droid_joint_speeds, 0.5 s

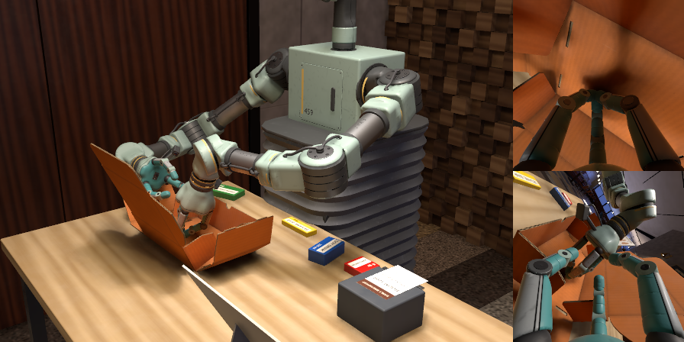R joints 38 38 -39 83 -67 79 135, 502 -99 114, -2 100 -4, 87 4 49, 47, tips 0 -43 150, 23 13 148, -22 14 148. L joints 74 20 -87 96 95 -79 64, 517 -28 16, 14 -36 -92, -81 50 -32, 0, tips 0 2 145, 4 -7 147, -6 -6 145. Torso joints 296. Base. Camera 1166 1147 657, -56 -76 -34, -80 60 -1

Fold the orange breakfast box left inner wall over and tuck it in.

[0.02, -0.01, -0.03, -0.05, -0.02, 0.01, -0.02, 0.21, 0.000, -0.019, -0.005, 0.035, 0.021, 0.000, -0.064, 0.039, -0.009, 0.00, -0.01, 0.00, -0.02, 0.01, 0.00, -0.01, 0.71, 0.000, 0.000, 0.000, 0.000, 0.000, 0.000, 0.000, 0.000, 0.000, 0.000, 0.000, 0.000, 0.000]
